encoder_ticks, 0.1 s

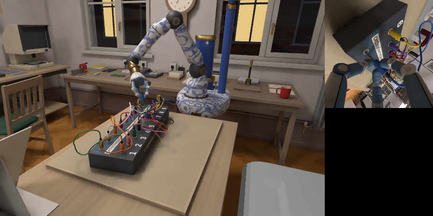R joints 39 26 -23 116 65 73 -143, 427 -220 123, 61 50 -62, 46 42 78, 13, tips 0 -21 147, 14 3 146, -10 1 144. Torso joints 507. Base. Camera 1405 236 478, -88 -31 -36, -33 94 1
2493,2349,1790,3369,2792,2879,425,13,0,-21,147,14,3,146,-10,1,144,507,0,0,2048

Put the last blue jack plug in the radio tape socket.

2495,2354,1792,3369,2794,2878,420,0,0,-21,147,-3,1,139,6,0,135,507,0,0,2048
